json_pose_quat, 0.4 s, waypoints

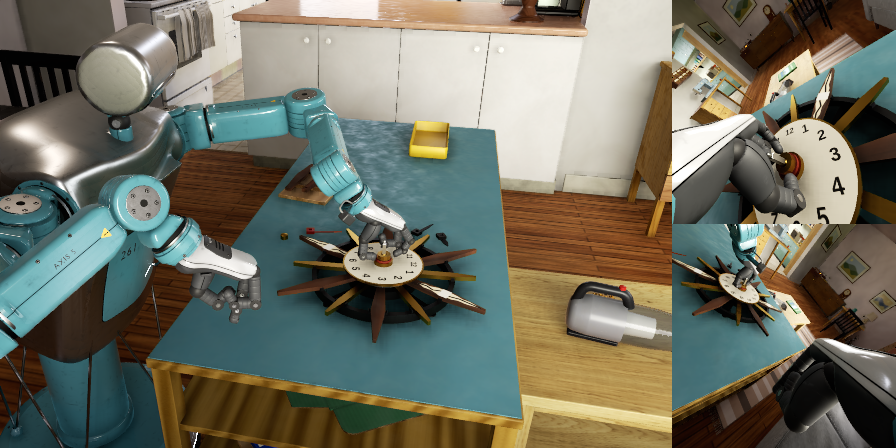R 499 -263 162, 0 0 -100, 91 42 0, 0, tips 21 44 80, 17 48 125, 6 43 74. L 667 123 51, 0 1 -100, -88 -48 0, 22, tips 17 -21 106, 17 -71 108, 6 -44 70. Base. Camera 771 -873 655, -18 87 -47, 98 21 1
{"right": {"position": [0.499, -0.263, 0.162], "rotation": [0.000, -0.537, -0.844, 0.001], "gripper": 0.000, "thumb": [0.021, 0.044, 0.080], "index": [0.017, 0.048, 0.125], "middle": [0.006, 0.043, 0.074]}, "left": {"position": [0.667, 0.123, 0.051], "rotation": [0.002, -0.860, 0.510, 0.003], "gripper": 0.022, "thumb": [0.017, -0.021, 0.106], "index": [0.017, -0.071, 0.108], "middle": [0.006, -0.044, 0.070]}, "base": [0.000, 0.000, 0.000]}

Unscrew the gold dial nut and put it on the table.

{"right": {"position": [0.499, -0.263, 0.163], "rotation": [0.000, -0.537, -0.843, 0.001], "thumb": [0.022, 0.045, 0.081], "middle": [0.006, 0.044, 0.074]}, "left": {"position": [0.669, 0.122, 0.050], "rotation": [-0.001, -0.556, 0.831, 0.003], "gripper": 0.021, "thumb": [0.017, -0.022, 0.106], "index": [0.016, -0.071, 0.108], "middle": [0.006, -0.044, 0.074]}}
